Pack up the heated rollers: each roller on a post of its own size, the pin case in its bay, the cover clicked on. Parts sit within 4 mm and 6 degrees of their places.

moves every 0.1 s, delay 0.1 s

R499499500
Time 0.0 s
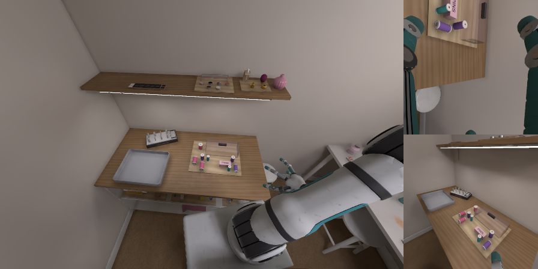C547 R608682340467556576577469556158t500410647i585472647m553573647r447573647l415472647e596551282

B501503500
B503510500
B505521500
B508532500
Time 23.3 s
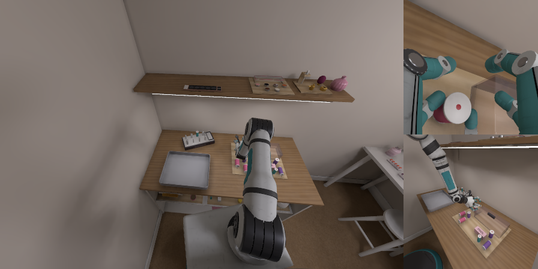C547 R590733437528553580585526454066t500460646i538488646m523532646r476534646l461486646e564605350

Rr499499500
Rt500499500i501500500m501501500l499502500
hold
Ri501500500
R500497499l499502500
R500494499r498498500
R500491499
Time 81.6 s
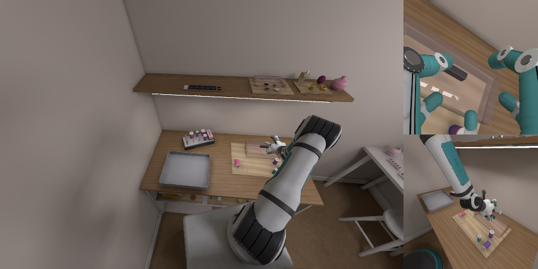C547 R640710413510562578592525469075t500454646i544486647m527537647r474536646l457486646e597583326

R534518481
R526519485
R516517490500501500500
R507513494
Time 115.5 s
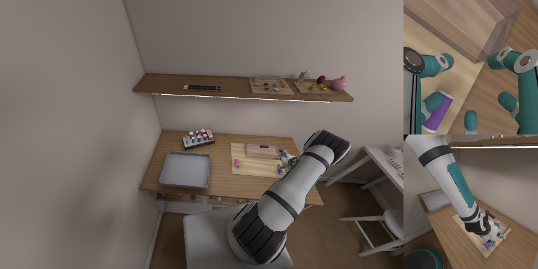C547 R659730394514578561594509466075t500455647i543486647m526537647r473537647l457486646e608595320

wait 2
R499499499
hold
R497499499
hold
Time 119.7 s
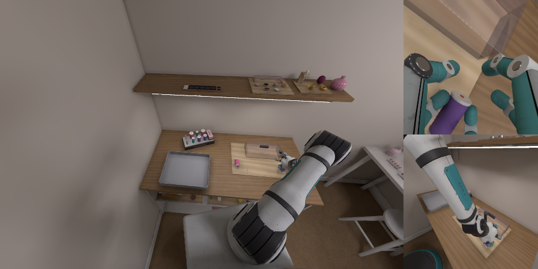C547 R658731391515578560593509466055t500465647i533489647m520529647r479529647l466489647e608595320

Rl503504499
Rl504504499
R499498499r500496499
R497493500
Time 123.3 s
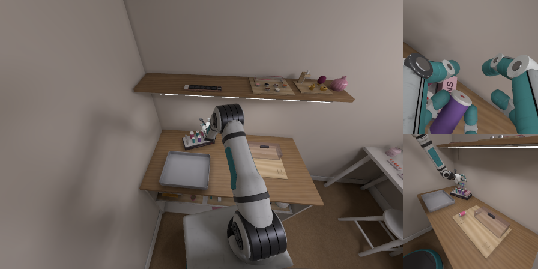C547 R516697457503546589596524485054t500465647i533489647m520529647r480528646l466489646e527584344

R451501514505498502500l505507499
R451503513505499502500l505507498
R451504513505499501500
R451506513505498501500
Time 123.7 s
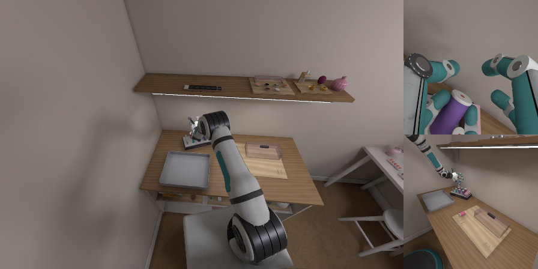C547 R494698464500541591596526488054t500465647i533489647m520529647r479529647l467489647e516594345

R453509512504498502500
R460513510503498502500r499493499
R469515507
R482515504501499500500r499492499
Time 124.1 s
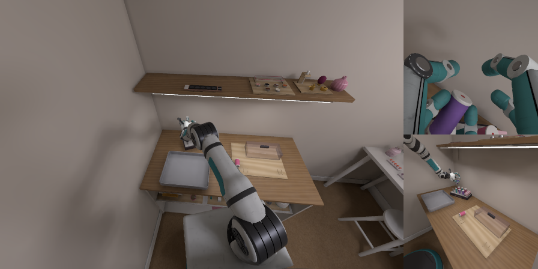C547 R473702469497535593595529492055t500465647i533489647m520529647r479529647l467489647e507609344

R492512501
R498507499
Rr499492498
hold
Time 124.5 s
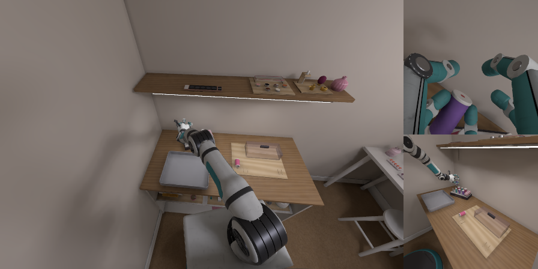C547 R467708471497535594596529493055t500465647i533489647m520529647r479529647l467489647e504618344

Rl504506497
hold
hold
R503498500r499492498
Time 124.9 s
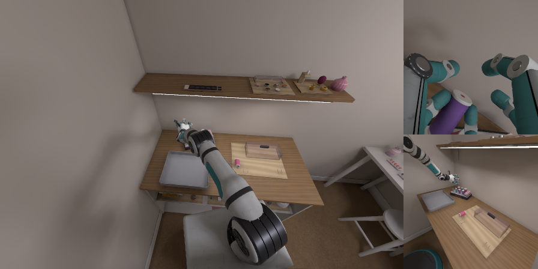C547 R467708471496535594596529493054t500465647i533489647m520529647r479529647l467489646e504618344

R504498500
Rl503507499
Rr499492497
hold
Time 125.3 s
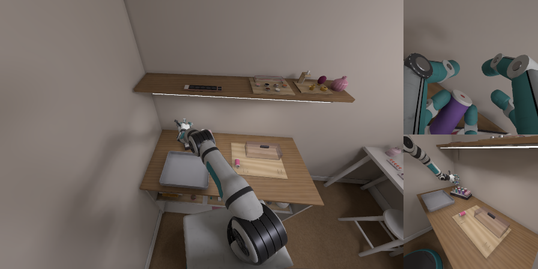C547 R468708471496535594596529493054t500465647i533489647m520529647r480529647l467489646e505618344

hold
Rr498492498
hold
hold
R502501499501501501500r498493499l505508498
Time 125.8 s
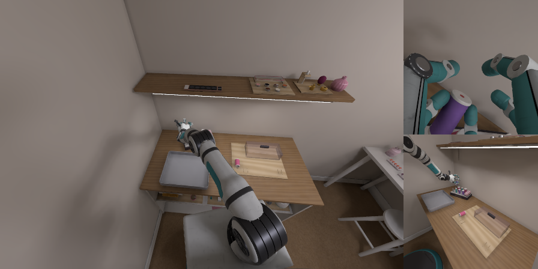C547 R468708471496535594596529493054t500465647i533489647m520529647r480528646l466489647e505618344

R502503499501501502500
R502506499500502503500
R502507499
R502508497500501501500r498492499
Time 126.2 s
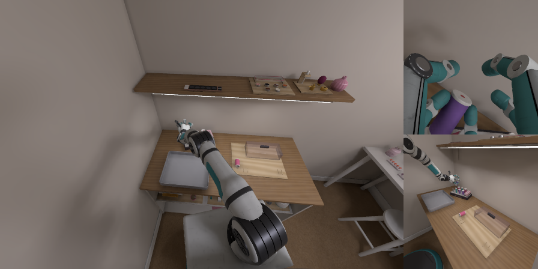C547 R468710471497534594595531491054t500465647i533489647m520529647r479528646l467489647e504620344

R502507496
R501507496
R501505497l504508498
R501503497
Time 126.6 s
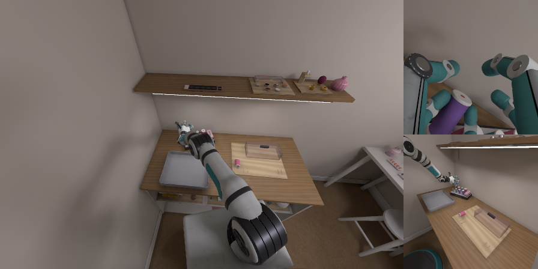C547 R469714470498534594594532491055t500465647i533489647m520529647r479529647l467489647e504623344

R501501496
R502498493r499491498
R502495490
R502495488498500500500
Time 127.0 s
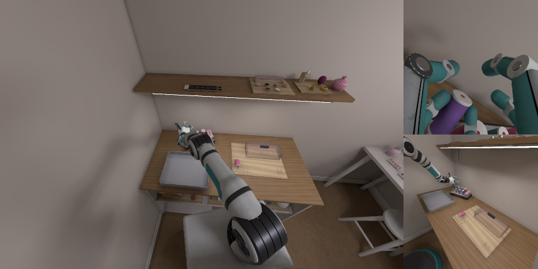C547 R469715469498534594594532491055t500465647i533489647m520529647r479529647l467489647e504623344

R502498488495500500500r499491497
R502501489491500500500
R502504492487500499500
R502507497484500499500
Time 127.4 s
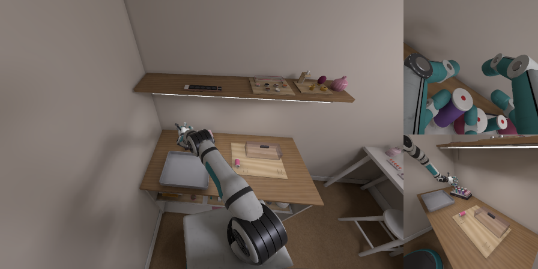C547 R469714464498540591594531489054t500465647i533489647m520529647r480528646l467489646e503616344

R501507501484500500500
R501509500489500500500
R501512499l503508499
R501514499498500500500
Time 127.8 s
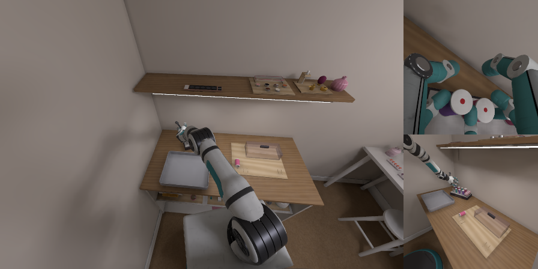C547 R469719464498558581595527482054t500465647i533489647m520529647r479528646l467489646e504615344

R501512499l502509498
R502506499
R502501499r499492499
hold
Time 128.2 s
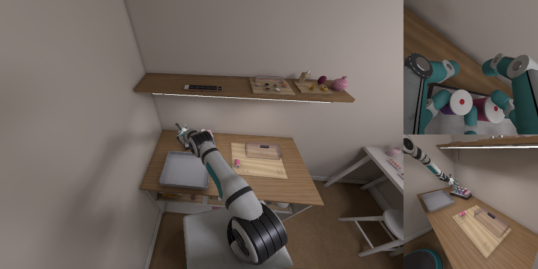C547 R469724464498560580595527482054t500465647i533489647m520529647r479528646l467489647e505620344

hold
hold
R502498499t500499500i501500500m501501500r498493498l502508498
Rt500495500i504498500m503504500r496496499l499507499
R502497500t500492500i508497500m505506500r493500499l495506499
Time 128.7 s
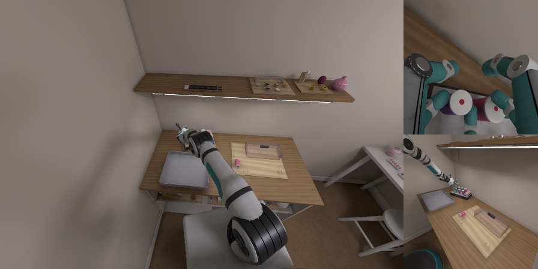C547 R469724464498560580595527482055t500465647i533489647m521529647r479528647l466489647e505620344

R502496501t500490500i510497500m506508500r491504499l490504499
Rr491505499l490503499
R501497500m503504500r493506499l492501499
R501497500l494501499
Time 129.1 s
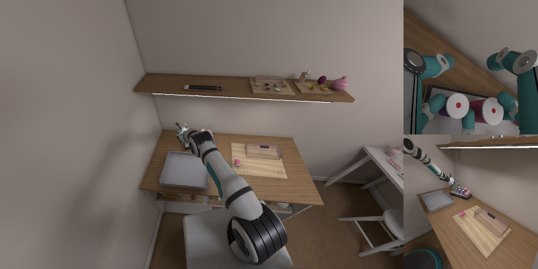C547 R469723464498560580595527482071t500456647i542487647m526535647r473532646l458490646e505620344

R501496500r502504501
R502496499r504502501l501495501
R502495499r504501501l503494501
R502493499
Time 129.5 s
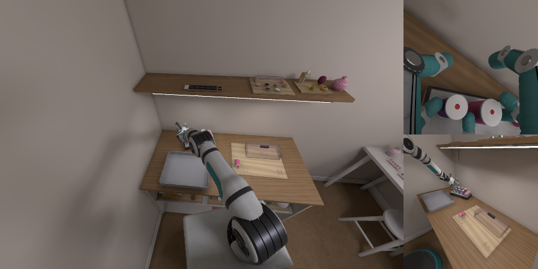C547 R469723465498560580595527482079t500453647i544486647m528538647r469537646l452491645e505619344

R501490499
R501486499
R502483498t500499500i501499500m501501500r500501500
R509481495t500495500i505498500m503504500r498504500l496499501
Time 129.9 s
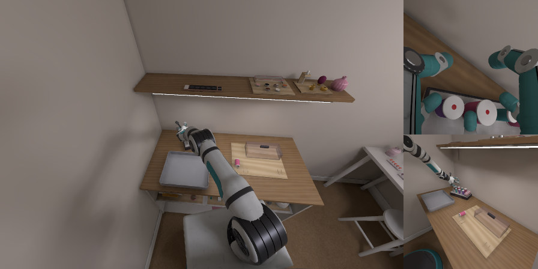C547 R469720465498560580595527482078t500453647i544486647m528538647r472538647l455486646e505616344

R517479492499500500500
R529480488498501500500l497499500
R540483483497501500500
R547488479496502500500
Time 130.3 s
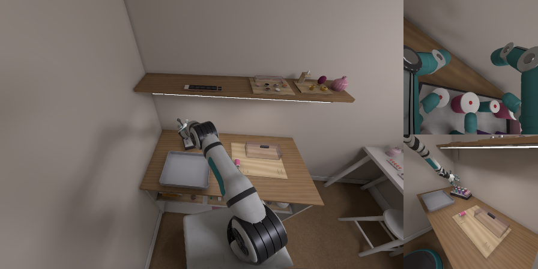C547 R473712463498560580595527482085t500449647i548484647m530541647r470541647l452485647e508603344

R550491478496502500500
R550494478496502500500
R549496478496502500500
R549498477496502499500
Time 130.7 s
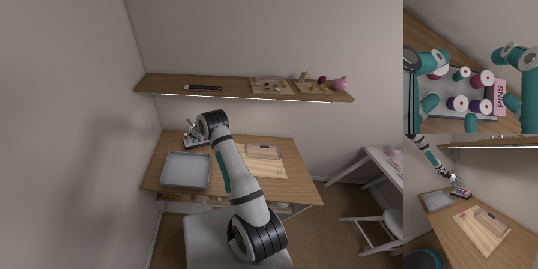C547 R495707453500565576594525478087t500449647i549484647m530542647r470541647l451484647e517588343

R550499477496502499500
R550500476496502500500
R549501476497502500500
R549503476497502500500
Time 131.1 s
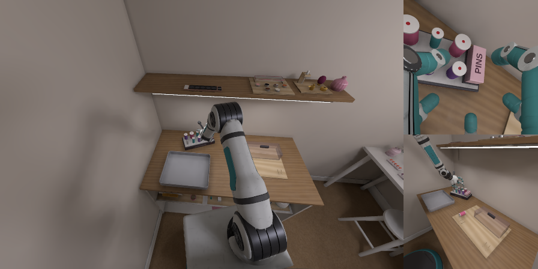C547 R516707443503569572594524474087t500449647i549484647m530542647r470541647l451484647e527579342

R548504477496502500500
R548505476496502500500
R548505476496501500500
R548507475496501500500
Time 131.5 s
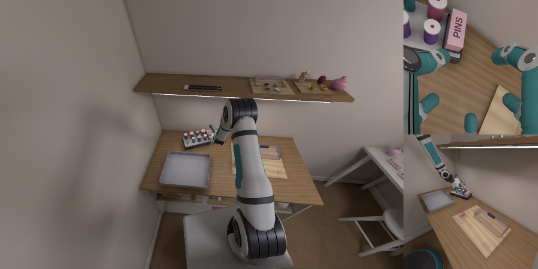C547 R537709433504572569593522471087t500449647i549484647m530542647r470541647l451484647e538574341

R547509476497502500500
R546511476497502500500
R545513475497502500500
R544516476497502500500
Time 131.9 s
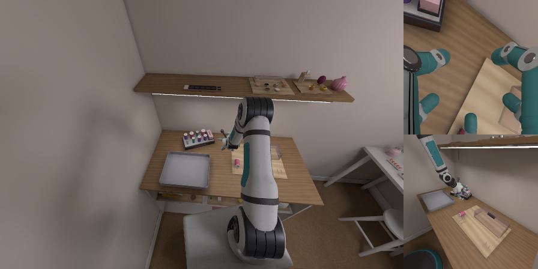C547 R557713423505576565592521468087t500449647i549484647m530542647r470541647l451484647e550573340

R542520477497501500500
R535523481497501500500
R526524485
R514521491
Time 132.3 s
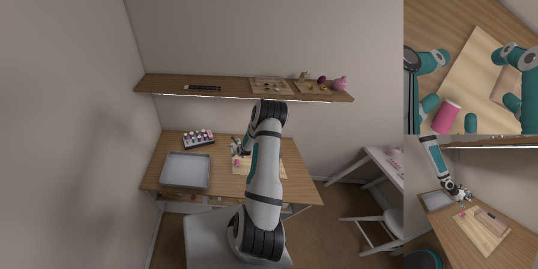C547 R574722413506579561592520465087t500449647i549484647m530542647r470541647l451484647e562577341

R506515495
R502508498
hold
hold
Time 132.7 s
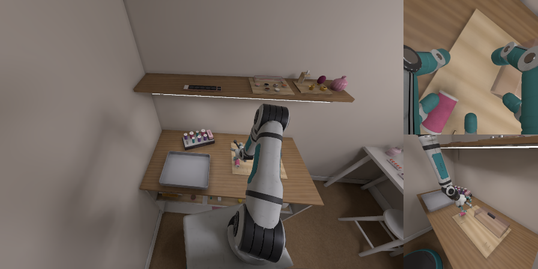C547 R578729411507579561591520465087t500449647i549484647m530542647r470541647l451484647e566583342

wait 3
R499499499
hold
R499499499
hold
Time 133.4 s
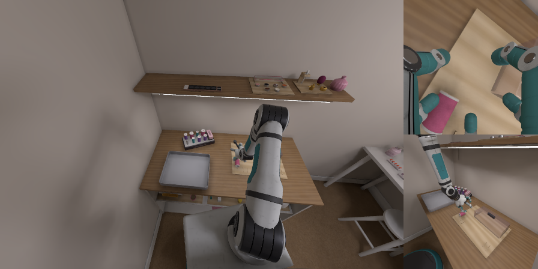C547 R578729411507579561591519465087t500449647i549484647m530542647r470541647l451484647e565583343

hold
R500505499500500499500
R499511498500499499500
R499516498
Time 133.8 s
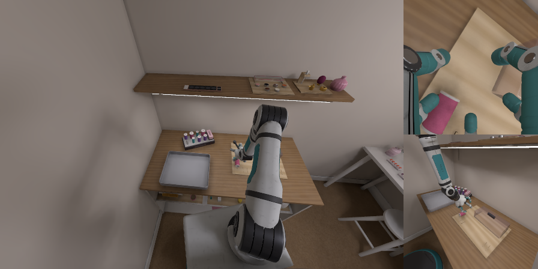C547 R578731411507579561592519465087t500449647i549484647m530542647r470541647l451484647e565583343

R500518499
R500517499
R500515499t500502500i498501500m499499500r501498500l502500500
R500511499t500506500i495502500m497496500r503496500l505501500
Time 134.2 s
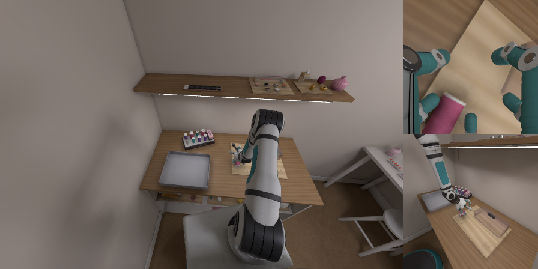C547 R577739411507579561592519465087t500449647i549484647m530542647r470541647l451484647e566590346

R500507499m495493500r503496500l508502500
R500504498t500506500i495502500m497496500r503496500l505502500
R500501498t500506500i494502500m497496500r503496500l505502500
R500500497m497496500r503496500l504501500
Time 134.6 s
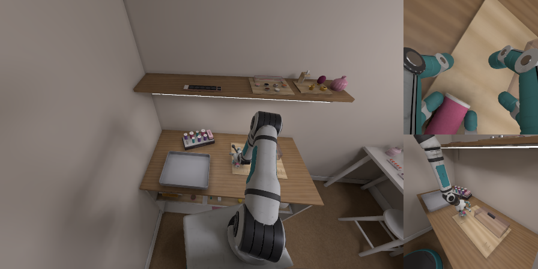C547 R577742411507579561592519465074t500456647i544486647m527537647r473537647l457486647e566594347

R500501497t500503499i496501499m497496499r502497499l504501499
R500501497t500505498i493502498m495493498r505493498l508503498
R500500497t500500499i499500500m500499500r501498500l501501500
Rt500499501m501501501
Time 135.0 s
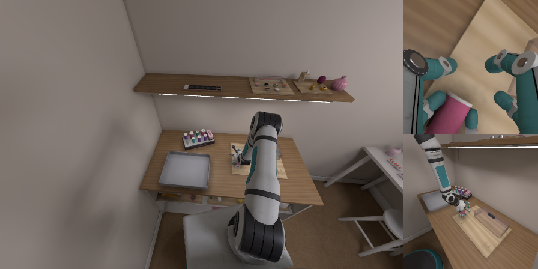C547 R577742410507579561592519465065t500460646i538488646m523532646r476534646l461486646e566594347

Rt500498501r499499501l499502501
Rr499498500
hold
Rr499497500
Rl500503500
R500499499
R500497499
R500495499r499497499
